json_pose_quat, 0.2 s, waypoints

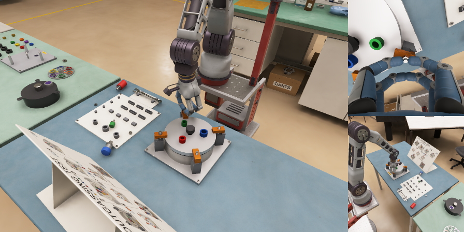R 656 100 90, -12 6 -99, -45 -89 0, 7, tips 19 -12 130, 18 11 131, -18 5 130, -18 -6 129. Base. Camera 1277 474 665, -62 -45 -64, -60 80 2
{"arm": {"position": [0.656, 0.100, 0.090], "rotation": [0.015, -0.971, 0.230, 0.067], "gripper": 0.007, "thumb": [0.019, -0.012, 0.130], "index": [0.018, 0.011, 0.131], "middle": [-0.018, 0.005, 0.130], "ring": [-0.018, -0.006, 0.129]}, "base": [0.000, 0.000, 0.000]}

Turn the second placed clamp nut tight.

{"arm": {"position": [0.663, 0.108, 0.088], "rotation": [0.028, -0.899, 0.432, 0.062], "gripper": 0.000, "thumb": [0.019, -0.007, 0.128], "index": [0.018, 0.002, 0.126], "middle": [-0.018, -0.001, 0.126], "ring": [-0.018, 0.001, 0.126]}}
